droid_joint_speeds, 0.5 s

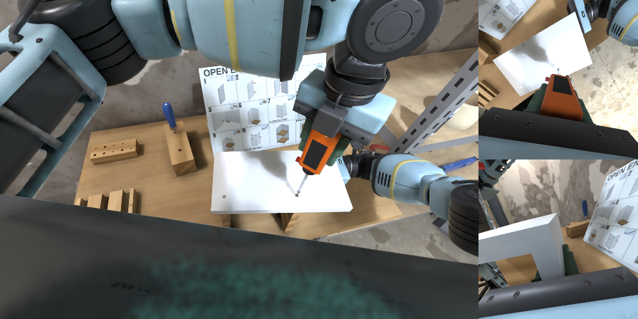R joints 70 24 -109 40 12 85 50, 482 -114 105, -17 99 3, 99 17 0, 18. L joints 109 -1 -85 92 100 -95 64, 347 -88 339, 0 1 -100, -49 -87 -1, 42. Torso joints 511. Base. Head 9 53. Camera 94 11 627, 59 9 -80, 15 -99 0

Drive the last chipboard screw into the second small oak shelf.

[0.00, 0.00, 0.00, 0.00, 0.00, 0.00, 0.00, 0.99, -0.02, -0.01, -0.02, 0.00, -0.03, 0.02, 0.00, 0.71, -0.001, 0.000, 0.000, 0.000, 0.00, 0.00]
